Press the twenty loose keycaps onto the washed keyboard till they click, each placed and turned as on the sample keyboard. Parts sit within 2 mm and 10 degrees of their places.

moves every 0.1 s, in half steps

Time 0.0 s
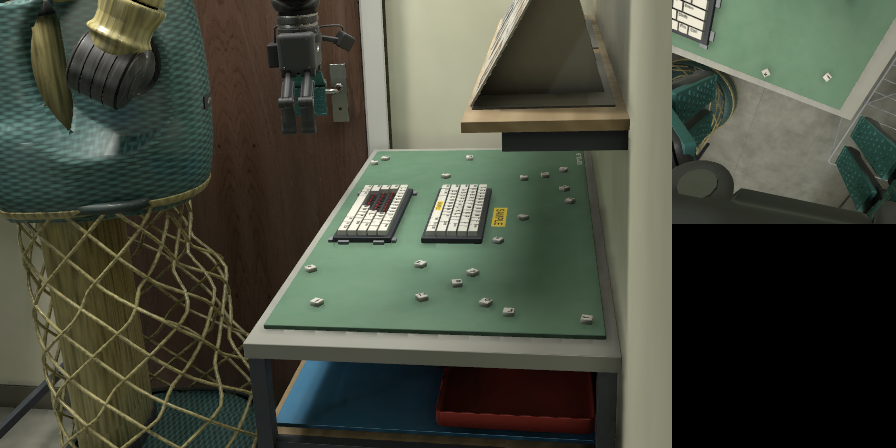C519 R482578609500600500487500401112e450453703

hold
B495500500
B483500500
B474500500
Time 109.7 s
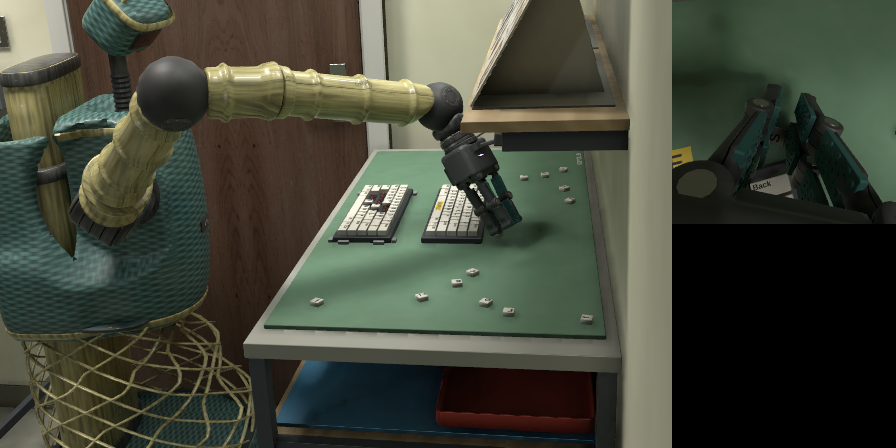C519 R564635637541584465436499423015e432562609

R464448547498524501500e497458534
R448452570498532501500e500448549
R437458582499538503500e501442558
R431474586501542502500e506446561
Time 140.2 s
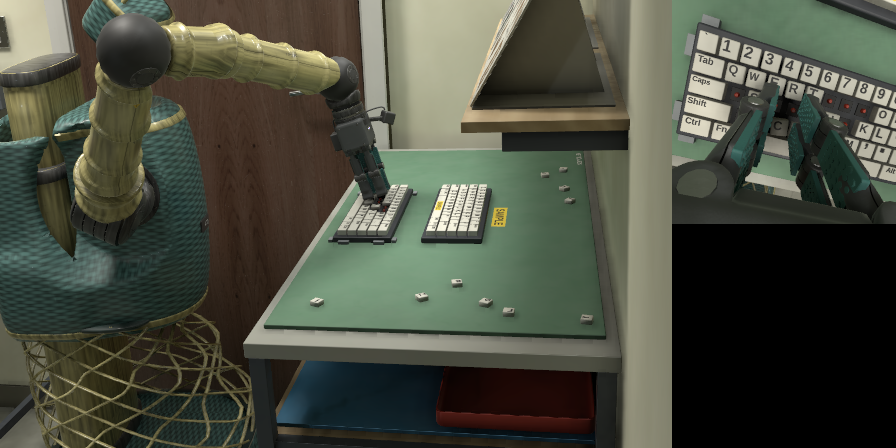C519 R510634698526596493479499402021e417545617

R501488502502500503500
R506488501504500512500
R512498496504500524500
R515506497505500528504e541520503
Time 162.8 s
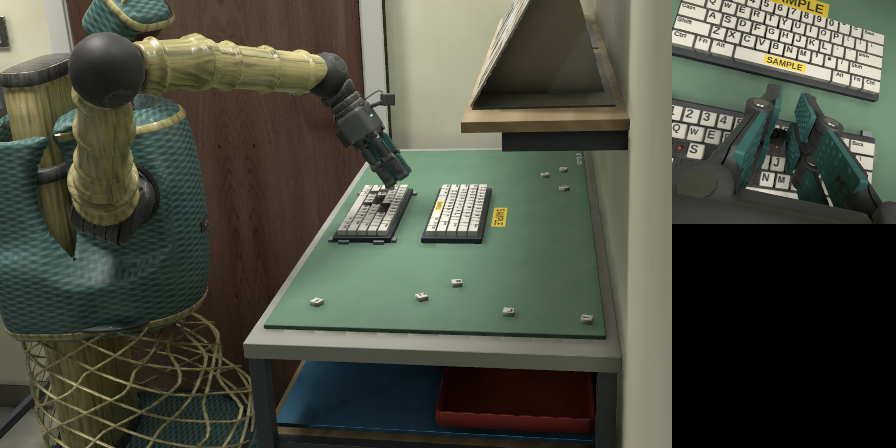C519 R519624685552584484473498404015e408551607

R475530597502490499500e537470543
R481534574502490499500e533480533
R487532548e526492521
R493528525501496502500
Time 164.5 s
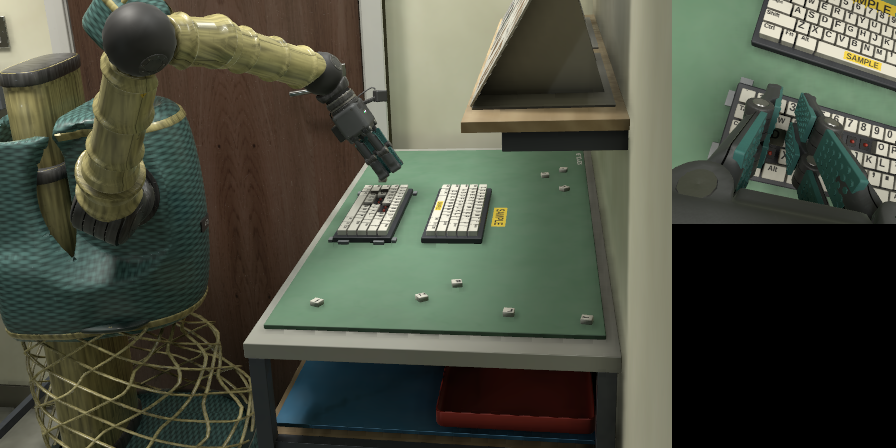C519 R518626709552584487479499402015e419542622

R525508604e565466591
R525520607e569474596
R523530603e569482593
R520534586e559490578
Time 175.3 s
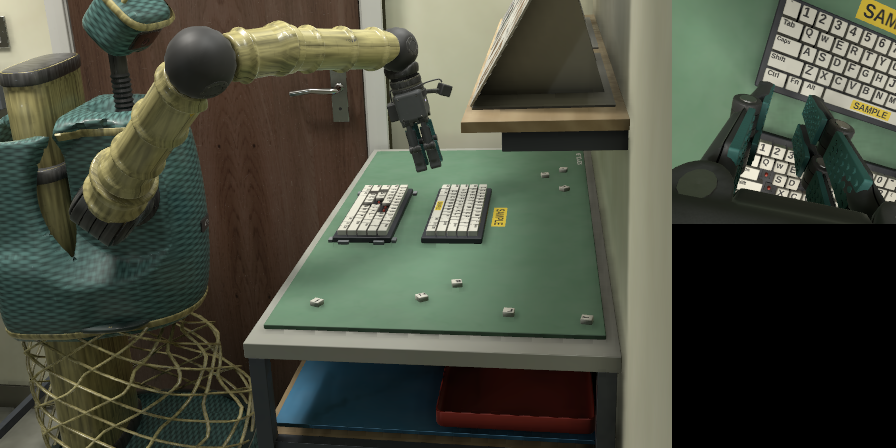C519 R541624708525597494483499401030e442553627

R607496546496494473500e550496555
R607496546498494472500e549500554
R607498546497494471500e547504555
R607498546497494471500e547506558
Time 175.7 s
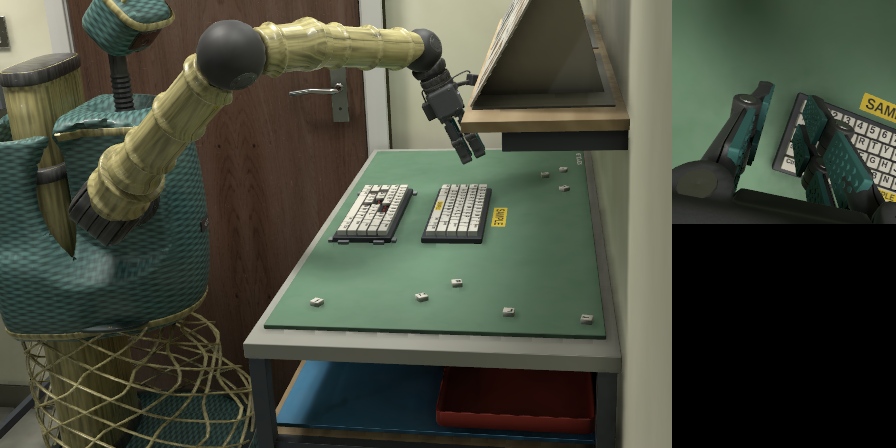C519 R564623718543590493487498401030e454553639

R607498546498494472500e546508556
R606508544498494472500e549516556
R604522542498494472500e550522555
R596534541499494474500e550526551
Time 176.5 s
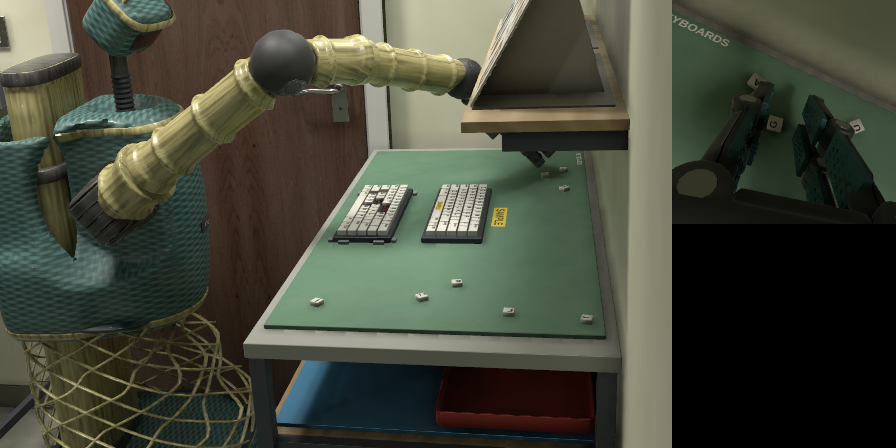C519 R600631732568573494494498400030e472561659

hold
hold
hold
R507508500501502504500
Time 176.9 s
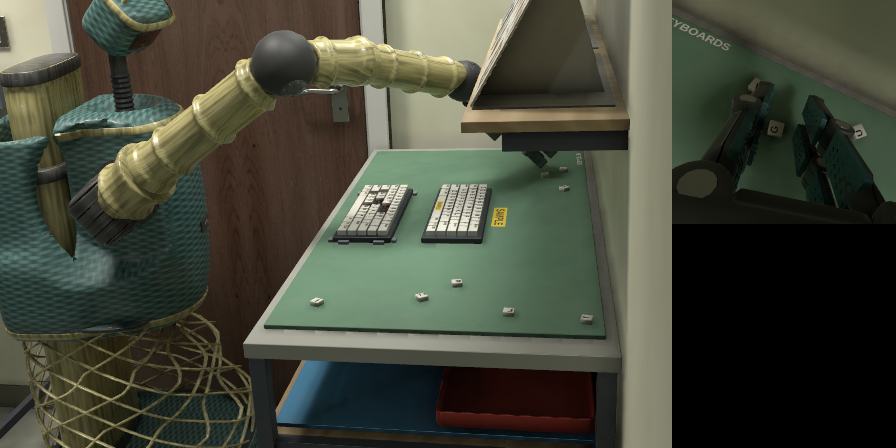C519 R601632733570571495495498400030e472561659

R517516500501502509500
R520522501501500512500
R516522499500500510500
R507516500
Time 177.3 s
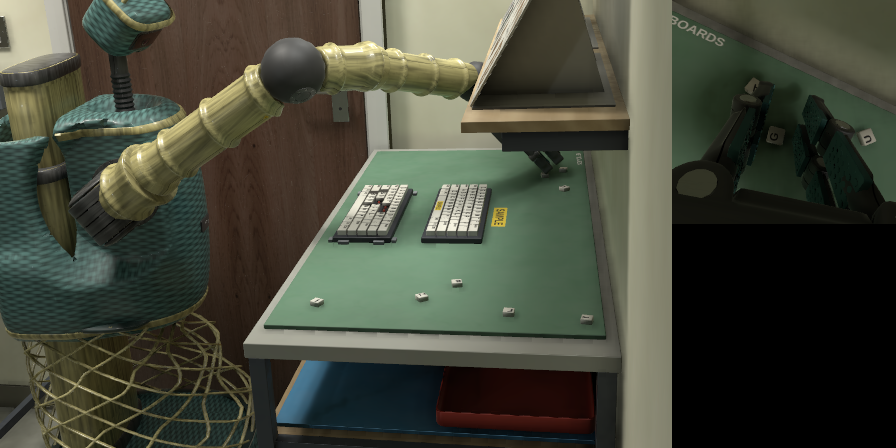C519 R605636733564576495494498400030e476566662

R501510502501500502500
hold
R500500500
R501500502500500500481
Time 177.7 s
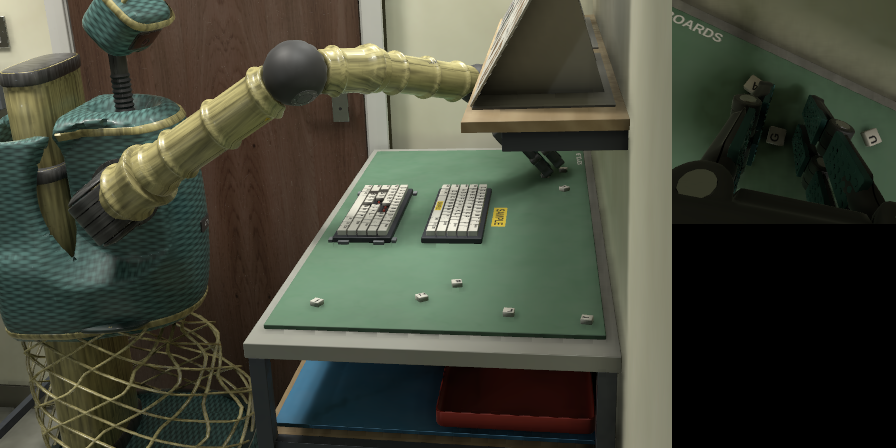C519 R605637733564577495494499400030e477566662

hold
hold
hold
hold
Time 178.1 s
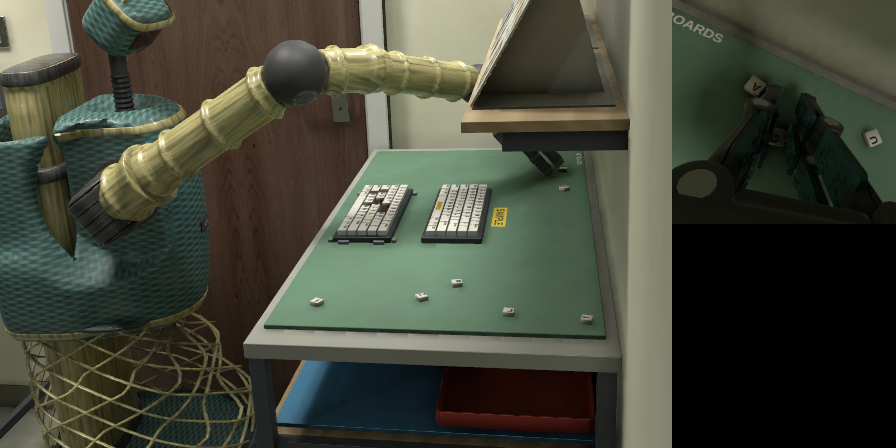C519 R605637733564577495494499400016e477566662

R500500500500500500494
R500502500
hold
hold
R497486499500502500500
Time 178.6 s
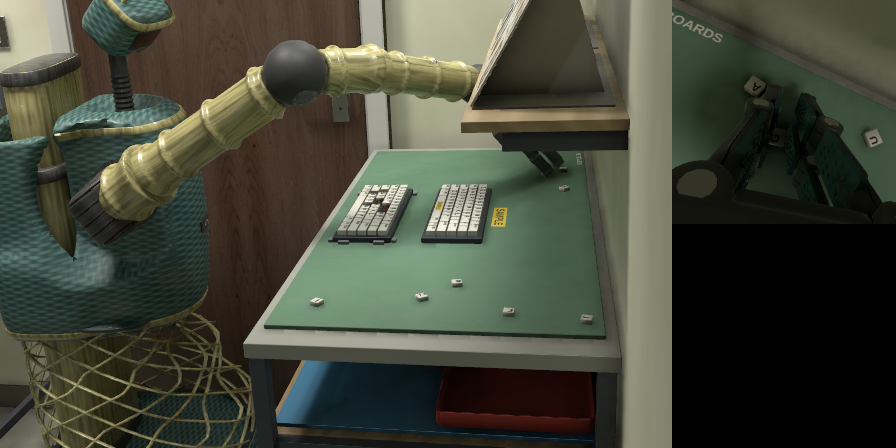C519 R605637733564577495494499400015e477566662

R492470496500504500500e492488498
R469452487500518500500e476466500
R443446474500534500500e462444504
R417448460498546501500e449430506
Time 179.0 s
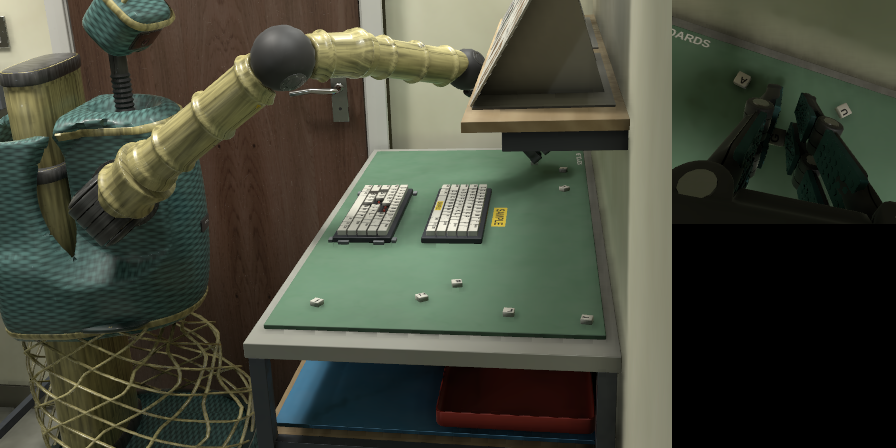C519 R599629730563577487481499402015e472559662

R400456450498554501500e440426508
R392470446498558501500e440432508
R388484446499558503500e445442509
R388494446499558503500e451448510
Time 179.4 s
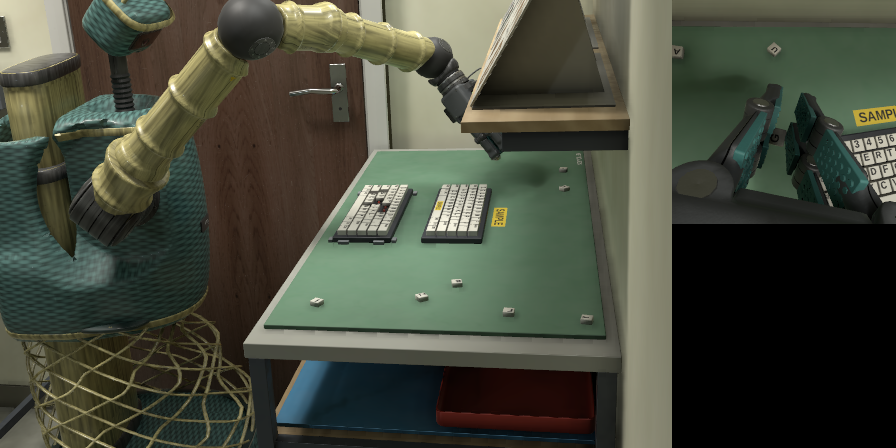C519 R576622719554576463444500417015e459545663

R389498445499558503500e455456509
R388500446499560503500e457460508
R386502447499560503500e458466507
R387500449499560503500e461468503
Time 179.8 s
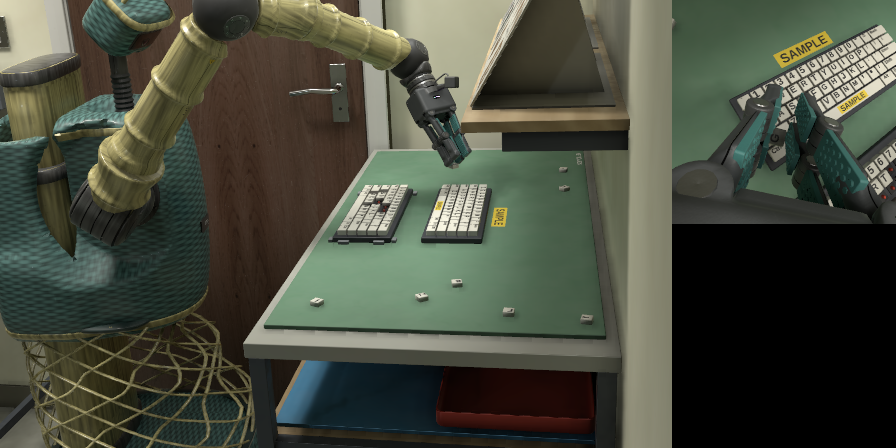C519 R549621706531576443412500452015e449536663

R387500449499558503500e460472498
R386504447499558503500e461474493
R386512447499560503500e463480489
R391522451499558503500e468484488
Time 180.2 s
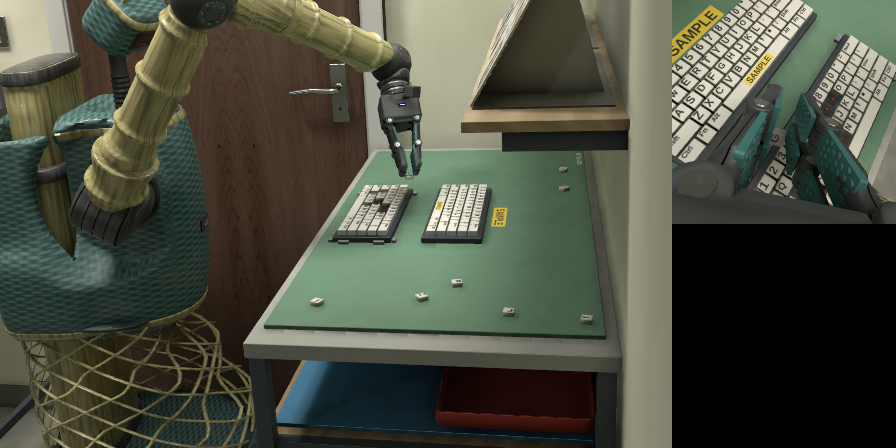C519 R525623695505576435400500493015e440530661

R402530456499554503500e474490487
R424532467499544503500e486496487
R449530479498530501500e496500491
R475528488500516500500
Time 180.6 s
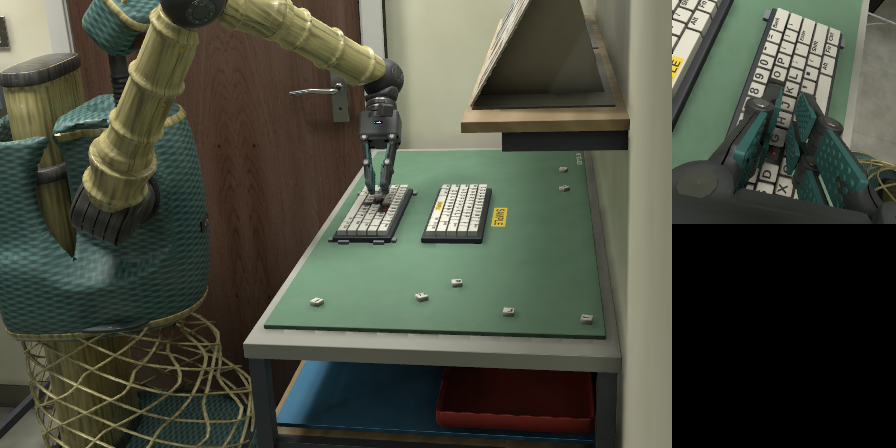C519 R510629689487576436402500520015e436529659

R491522497
R497514499501502502500
R500508500
hold
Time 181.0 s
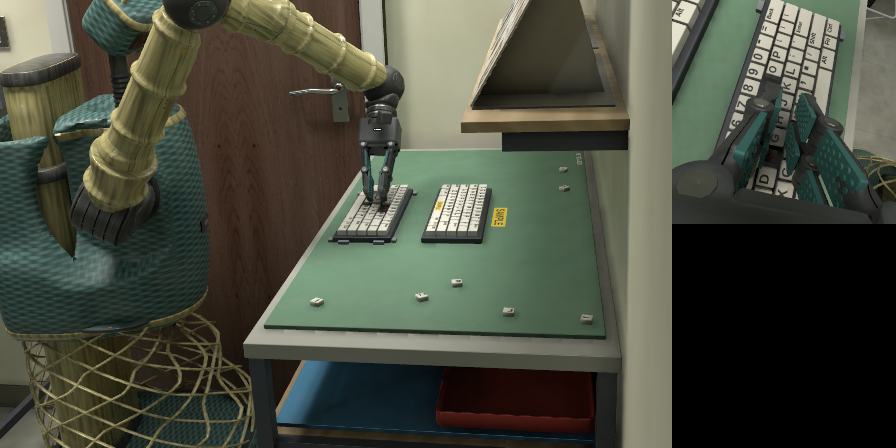C519 R510632689485576437402499521015e437529659

hold
R500500500500500500510
hold
R500500500500500500504
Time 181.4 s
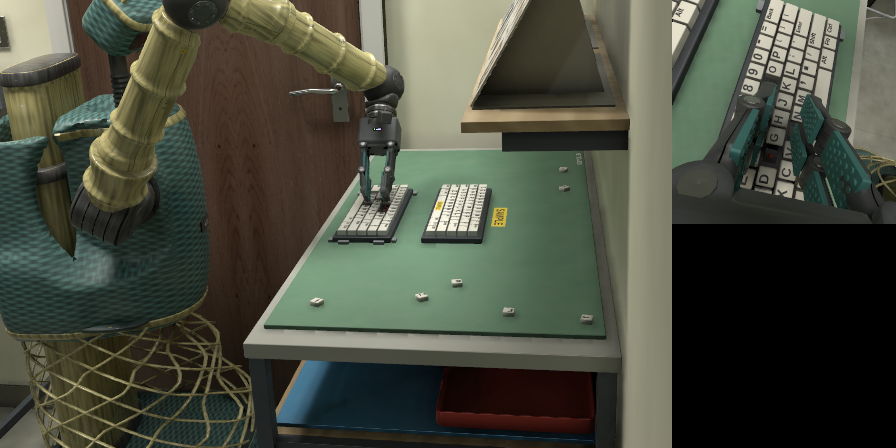C519 R510632689485576437402499521025e437529659

hold
hold
R500496500503500498500
R499490498511500498500
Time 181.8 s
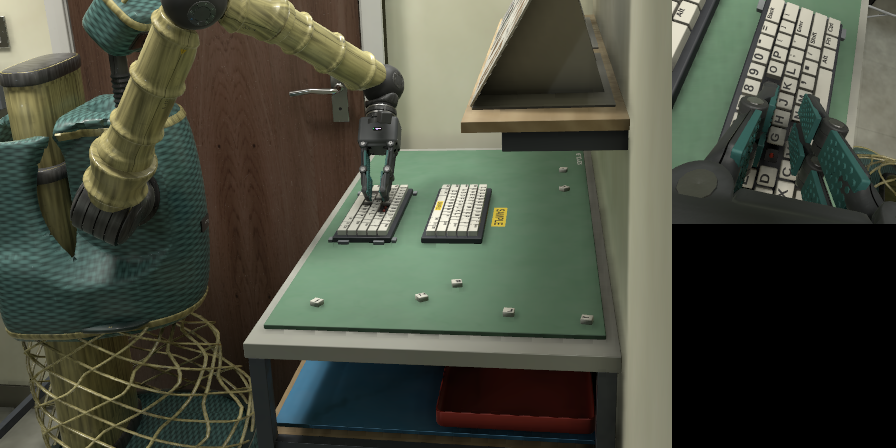C519 R510632689486577438402500521022e436529658

R497492492530500494500e468516422
R496498488551500489500e447526384
R497506485563500489500e436540364
R498510489564500487504e440558359
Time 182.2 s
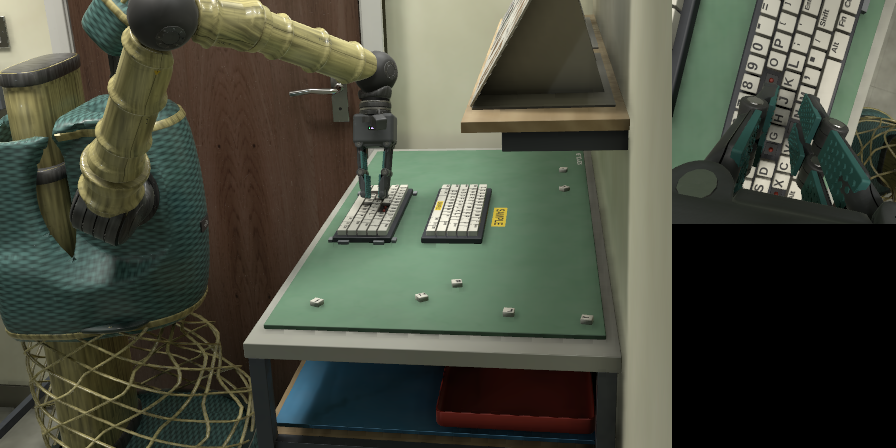C519 R509632687493595471402499521023e426534637

R500510493551500489500e453560382
R498508494534500493500e470548421
R500504500518500498500e485528457
R499500503506500498500
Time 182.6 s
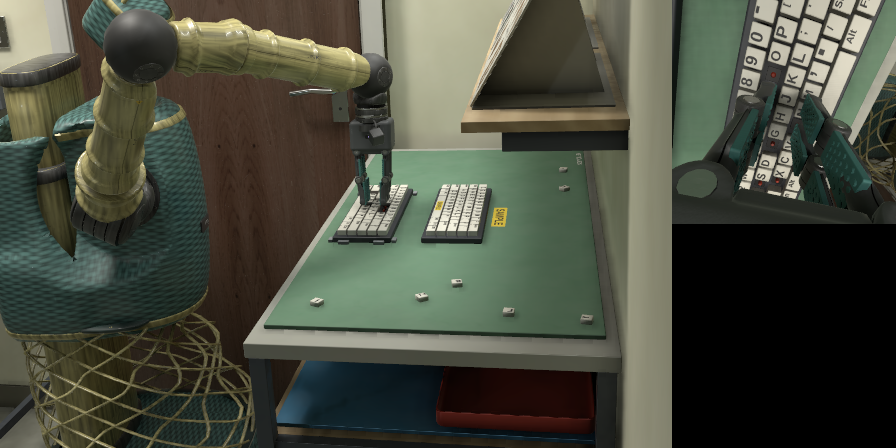C519 R509634686497600492402499521026e419544619

hold
hold
R500500500500500500474
hold
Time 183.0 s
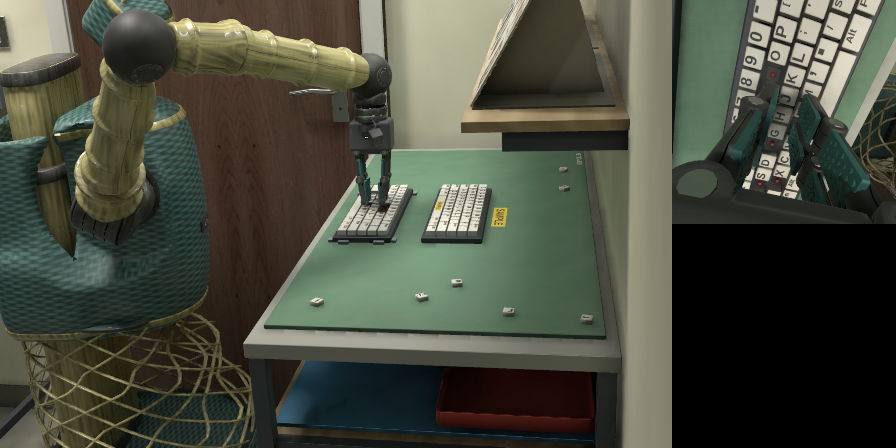C519 R509634686498600492402499521022e419544619

hold
R501500502
hold
R500504500
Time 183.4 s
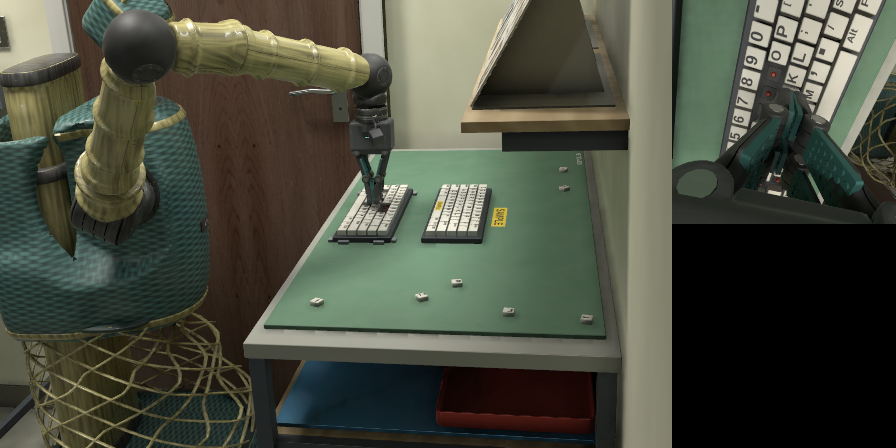C519 R509634686498600492402499521000e419544619

R500510500
R500518500
R498522501
R498526501
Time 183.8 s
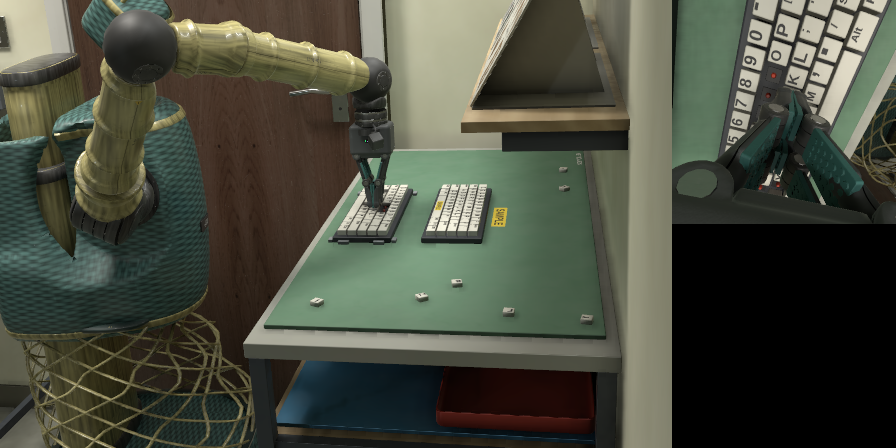C519 R509636686498600493402500521000e419545619

R500534500e513510498
R500536500
hold
hold
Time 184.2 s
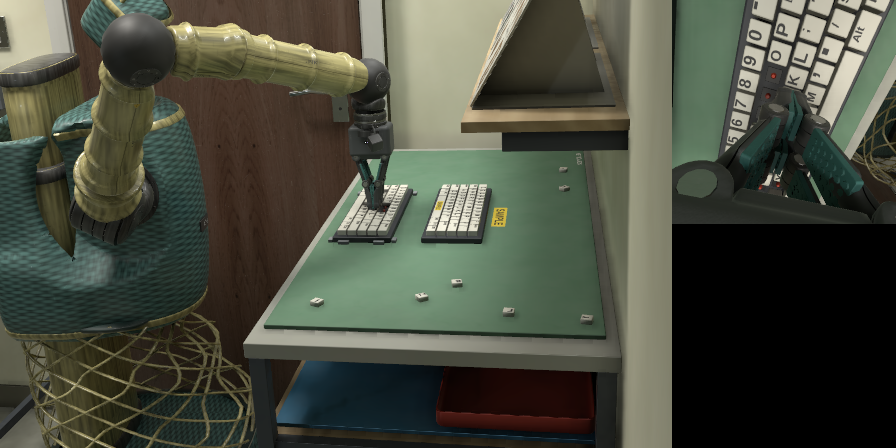C519 R509636686499600494402500521000e419546617

R500504500
R501474497495498503524e495488511
R505450487494494502500e489492502
R510442469493488500500
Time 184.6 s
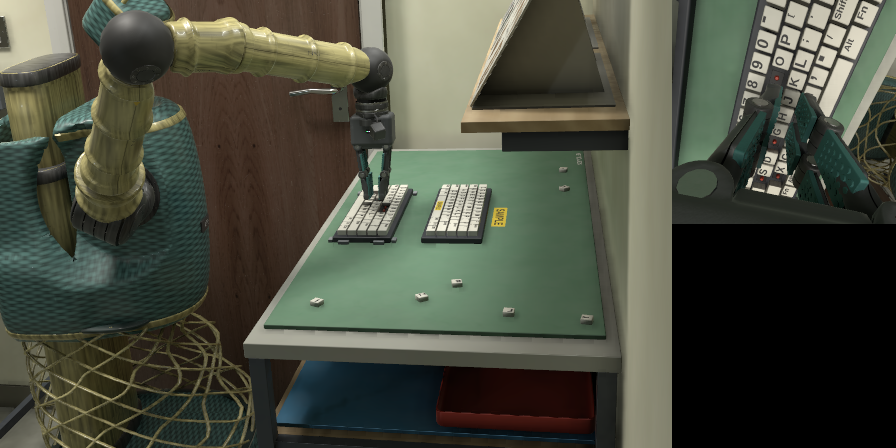C519 R510629684498600491402499518028e418545618

R523456438491476501500
R535470410488468501500e491520472
R541484394488464501500e494532463
R542494388486462500500e494532463
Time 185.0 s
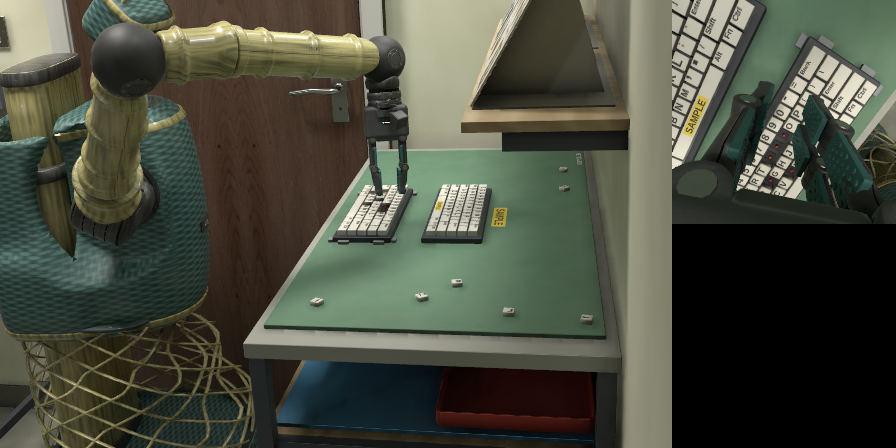C519 R517623664500599484400499494030e415548613

R544498387484460499500e491532465
R542498388486460497500e488532465
R542498388487462495500e485534464
R542498388487462495500e485536464
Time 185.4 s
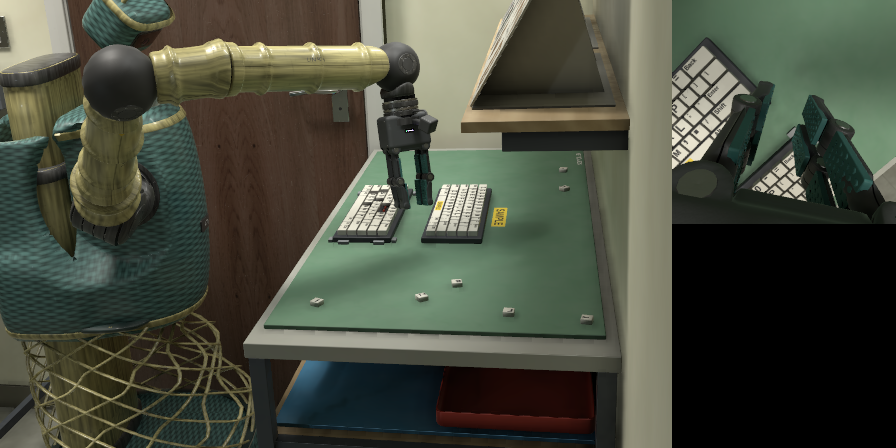C519 R525623643506597477405499469030e413556605

R543498390487462495500e485538464
R542500391487460492500e482538464
R540500390487460492500e479540463
R540498390487462492500e478542464
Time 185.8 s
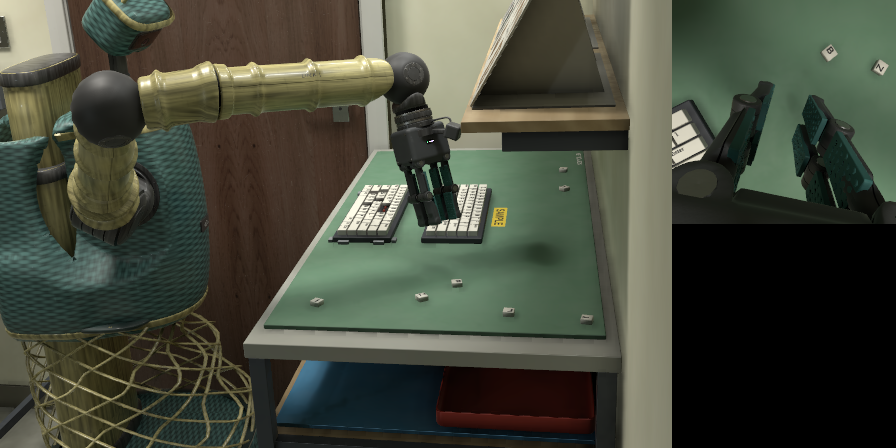C519 R534623619518595473418499443030e409564597

R542496391488462489500e478544464
R540496392489460488500e478546464
R539498391492460488500e479548466
R539502391492462488500e483550468
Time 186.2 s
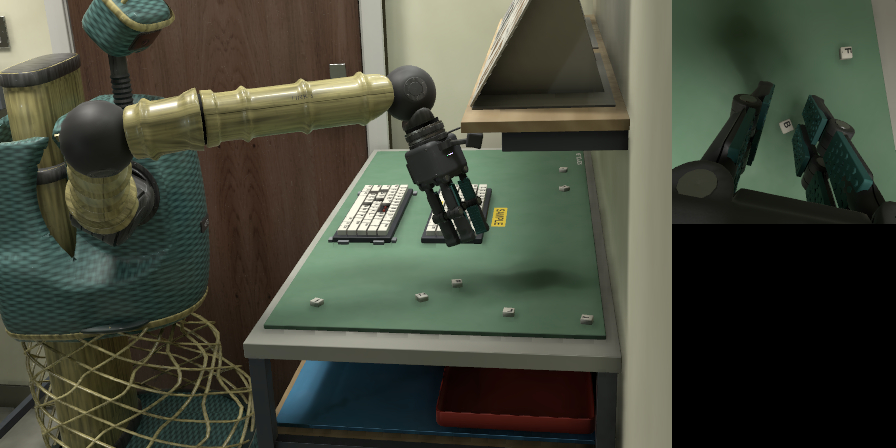C519 R543622592533591475441499419030e405574590

R539512391491462487500e487554467
R537524392491462487500e490558468
R534536401494464487500
R529540415495466486500
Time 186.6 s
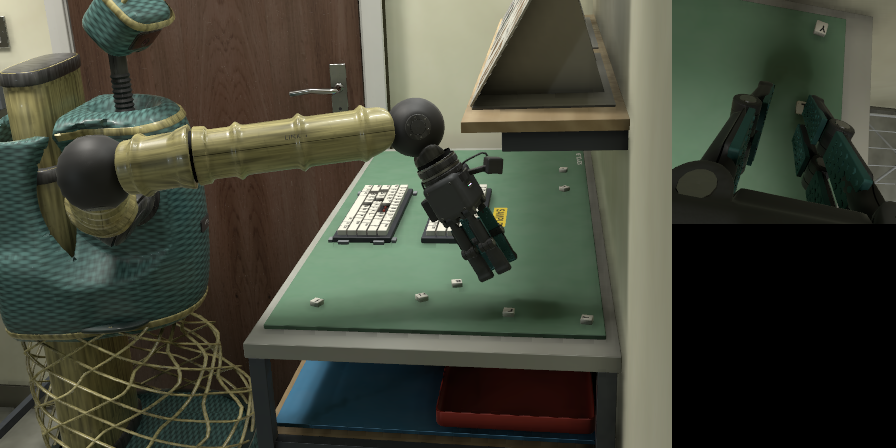C519 R551629570546587482465499406030e404585584

R520530440495476489500
R511516466497486492500
R506504488
hold
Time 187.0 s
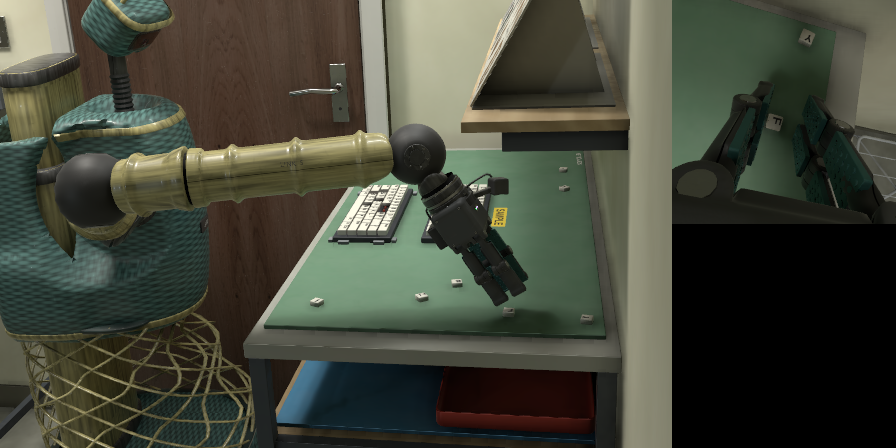C519 R553633562552584486474500403030e403591581

hold
hold
hold
hold
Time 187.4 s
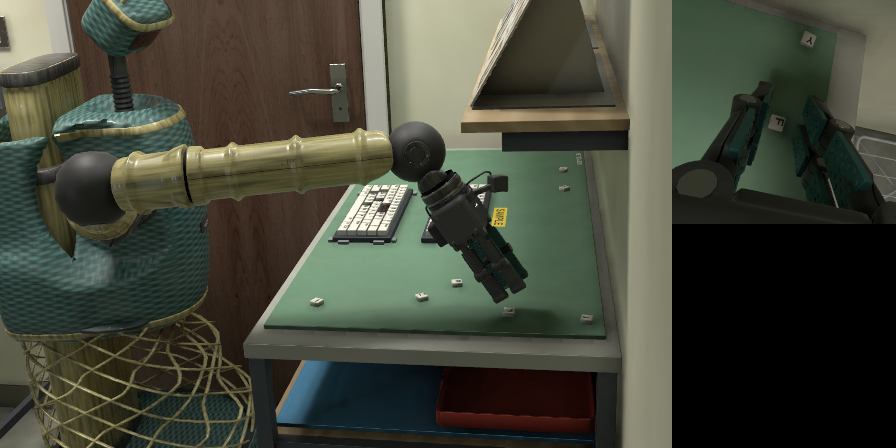C519 R553632563552584485474499403030e403590582

R500500500
R500502500
hold
hold
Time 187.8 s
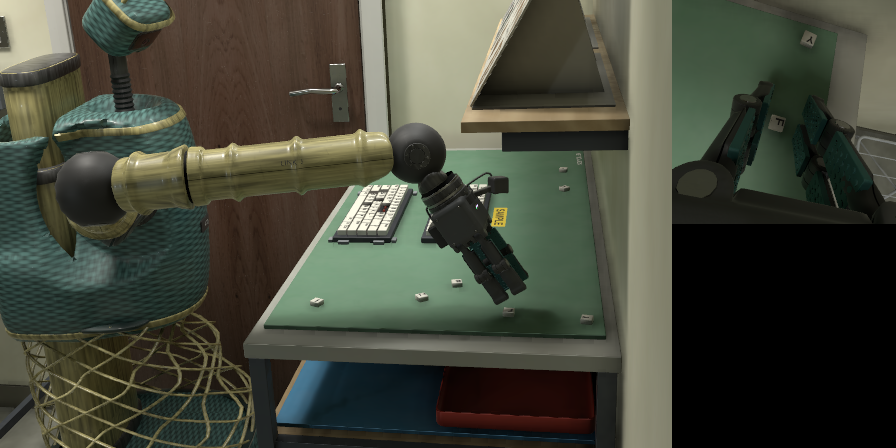C519 R553632563552584485474499403030e403591581

hold
hold
R507506503
R513514498500502500500
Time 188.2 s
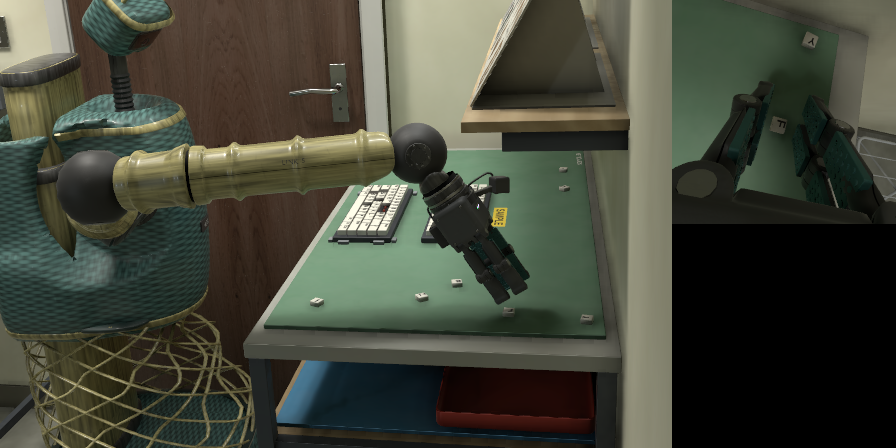C519 R554633563552584485474499403030e404590582

R517522496
R515522497500502500500
R508516502500502500500
R502508503
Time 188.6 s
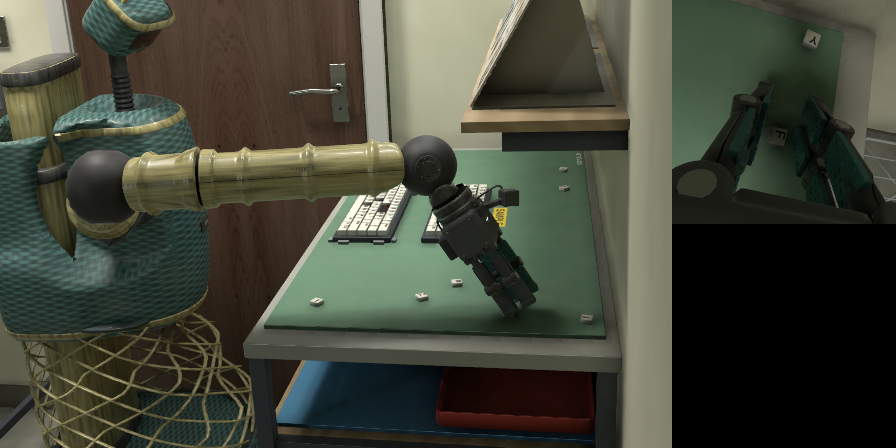C519 R556637563551584485472499404030e407591582

hold
R498500501
R498500501500500500481
hold
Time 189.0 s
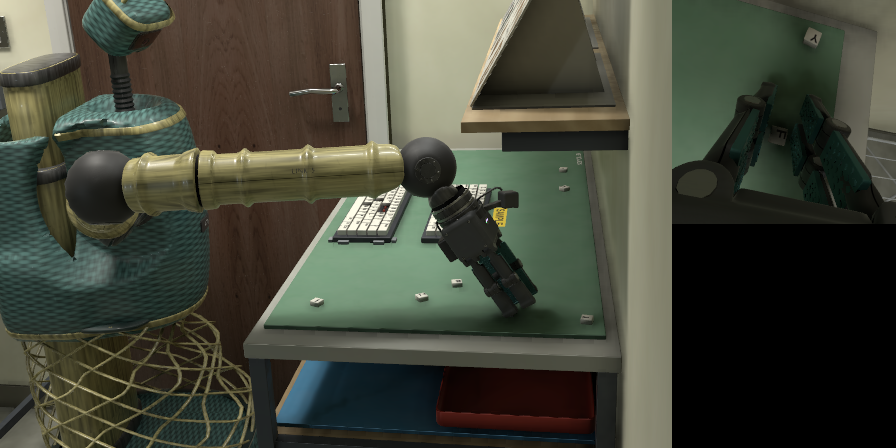C519 R556638563551584485472500404017e407591582

R501498502
hold
hold
R498498501500500500494
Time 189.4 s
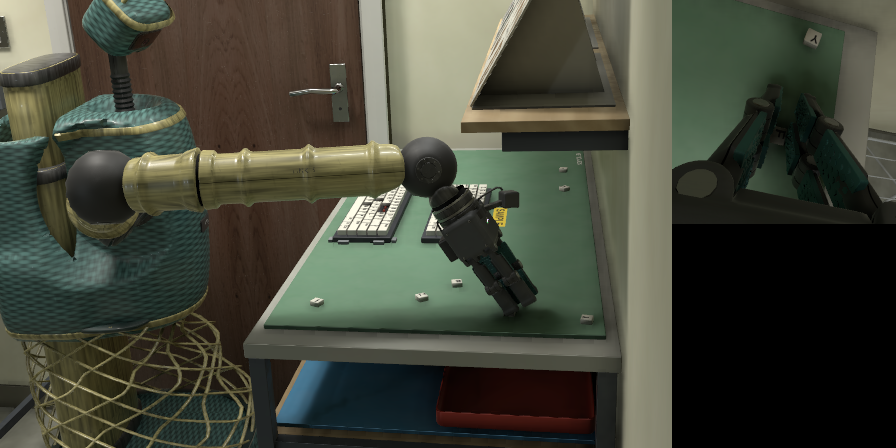C519 R556638563551584485472500404015e407591582

R498500501
hold
hold
R499484503
R497468509500498500500e498496501
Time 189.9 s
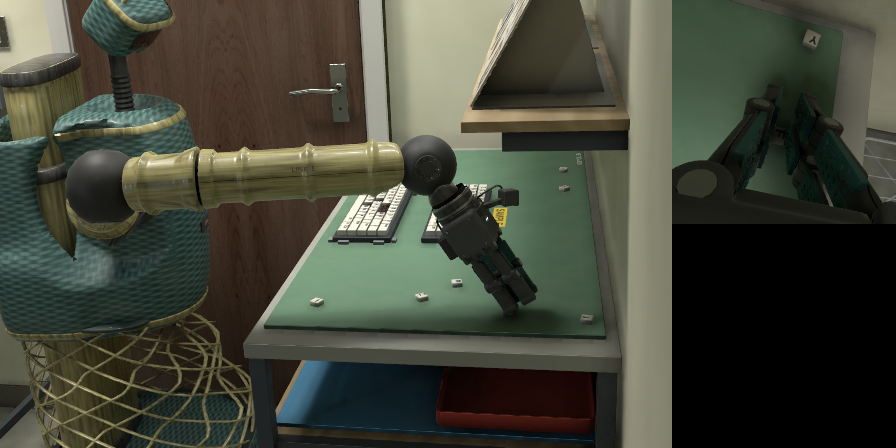C519 R556636563551584485473500404015e407590582

R489452534500488500500e489496498
R482446561498476501500e478496496
R472446590500468500500e471498493
R467454610500464500500e467502491
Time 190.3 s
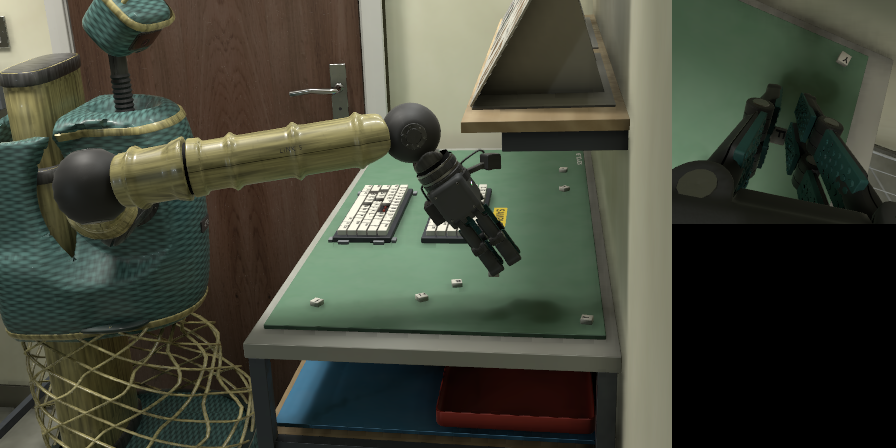C519 R552625578553584494490499400015e402590582

R463470615500460500500e468510488
R462484618501458502500
R462494618501460502500
R462498618503460501500
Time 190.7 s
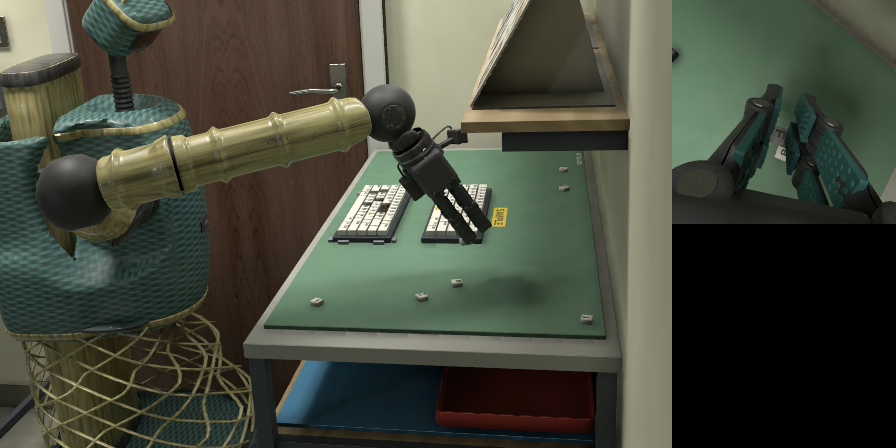C519 R544622603553584509520499402015e396591580

R461498619503458501500e490514492
R461500619501458502500e497512495
R461502619501460502500
R460500618501460502500
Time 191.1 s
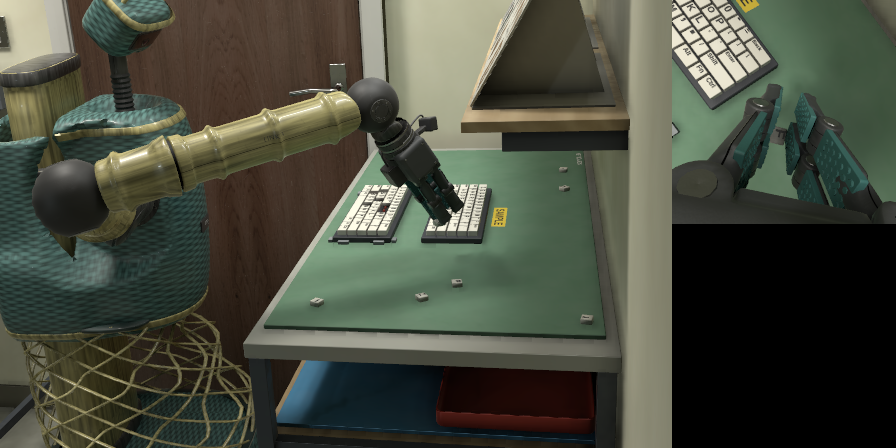C519 R536622628547585525548499412015e395593579

R460498618503460501500
R460500618503460501500
R460500618501458502500e522494507
R461498619501458502500e528492510
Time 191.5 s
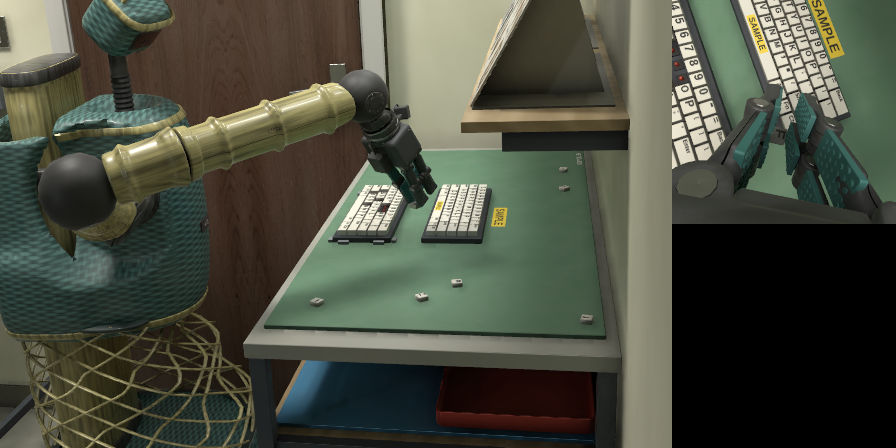C519 R527622653537585538572500430015e397591580

R461502619501460502500
R461502617503460501500
R460504618503460501500
R460512615501460502500e544484518
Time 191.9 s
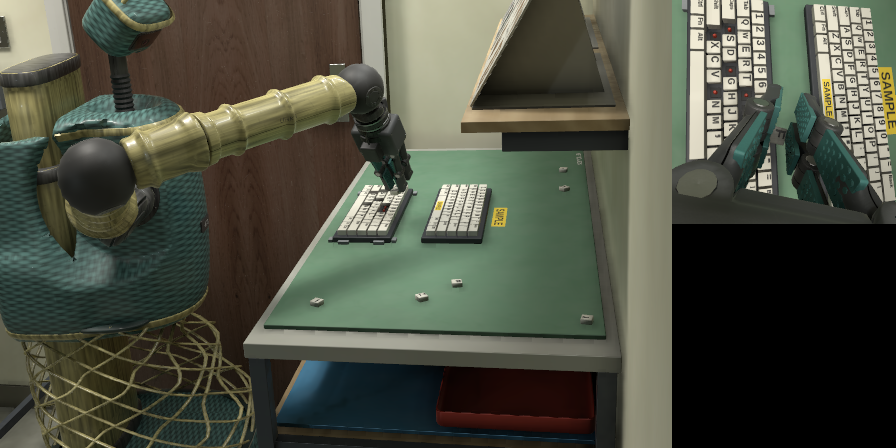C519 R519623678525585547589500454015e404587583

R461520609500460500500
R465530601501462502500
R472534580503470501500
R481532554503480501500
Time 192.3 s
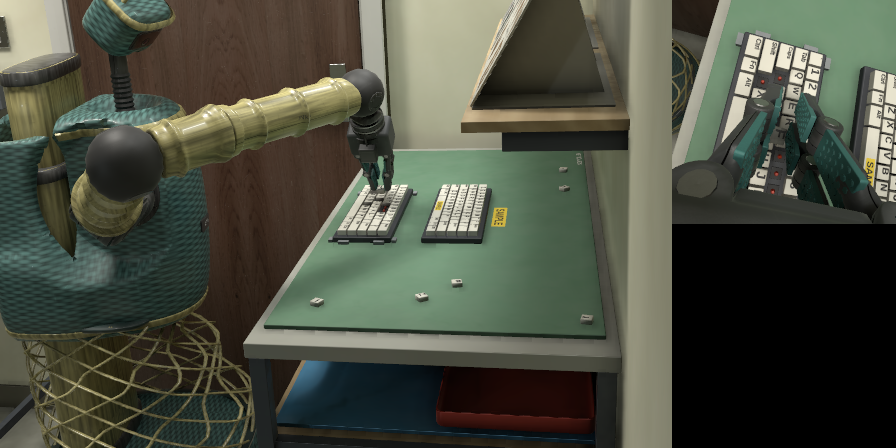C519 R513628696513585552597500475015e414584588

R490526524
R497522507500496500500
R499514503
R499508503500500500500
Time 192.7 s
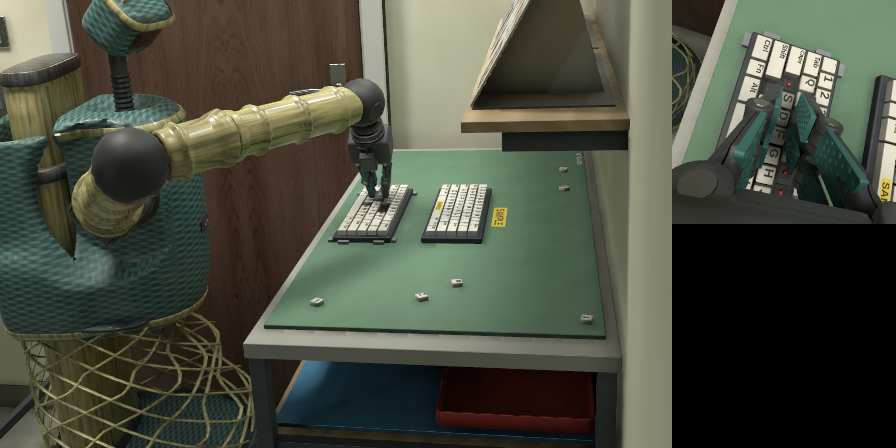C519 R512633699510584553598501480015e416584588

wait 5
R500500500
hold
hold
hold
R500500500500498500500
hold
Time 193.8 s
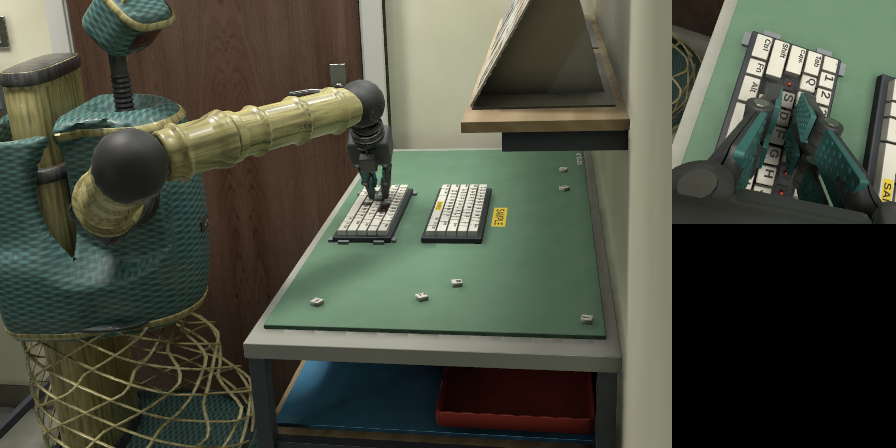C519 R512633699510584553598501480015e416585588

hold
R500500500500500500510
hold
R500500500500500500506
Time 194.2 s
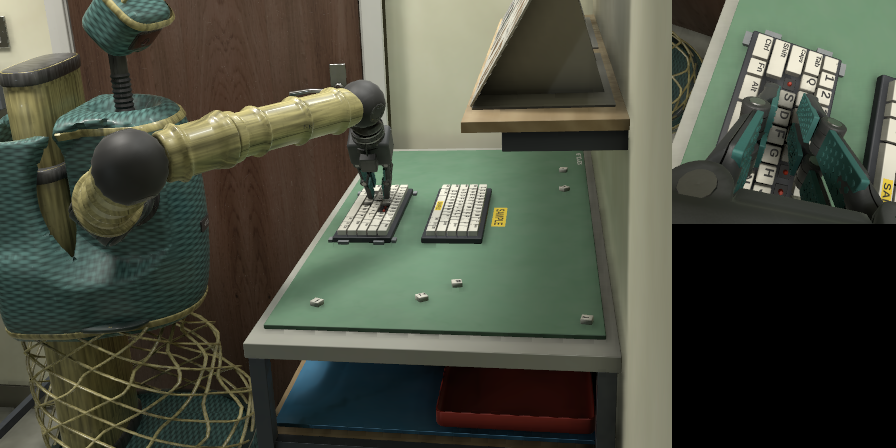C519 R512633698510584553598501480026e416585588

hold
hold
R499494503496500501500
R499490503489500502500
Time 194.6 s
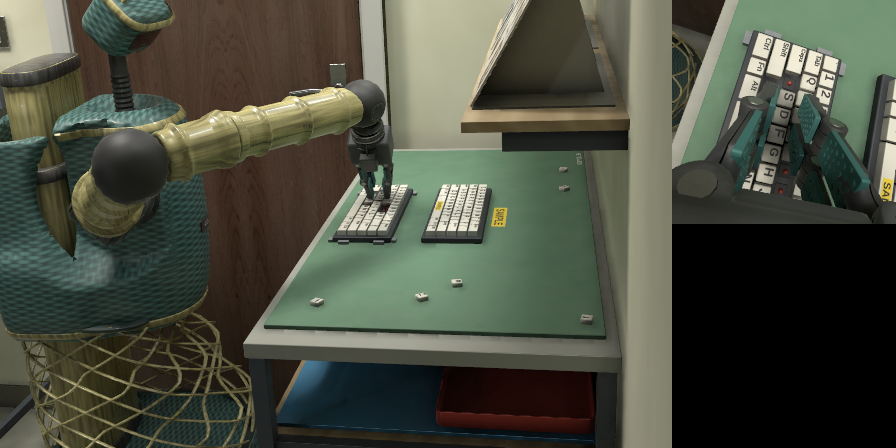C519 R512633698510585552598501480022e416584588

R501492509475500505500e528456534
R502498513457500508500
R503504515446500510500
R502508513446500510504
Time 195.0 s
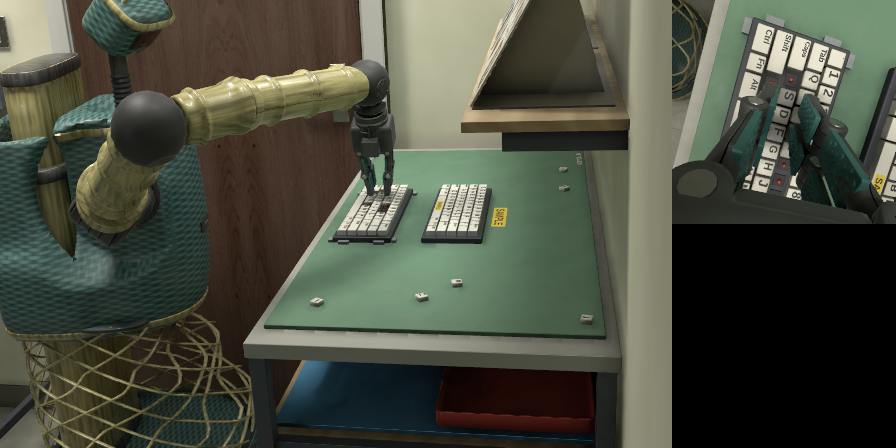C519 R512632700505596527598501480022e424570600

R500508507458500507500
R499506503473500504500
R500502500e515486521
R501500502496500501500e508500504
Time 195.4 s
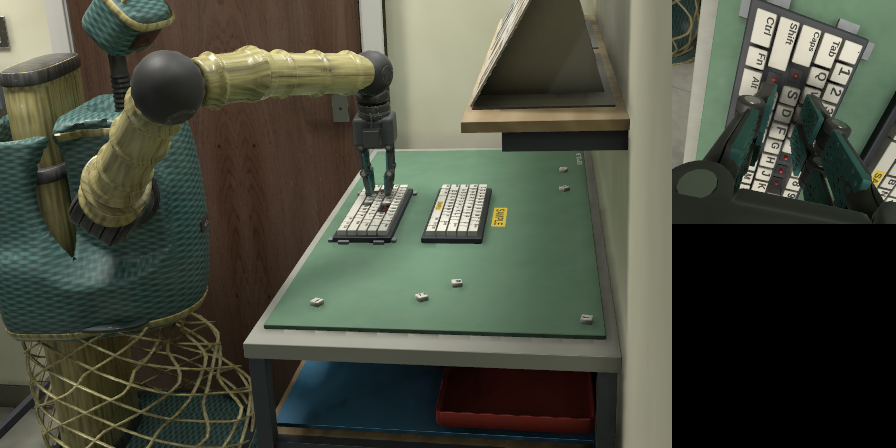C519 R512634701501600507598500480026e430560610

Re503502501
hold
hold
hold
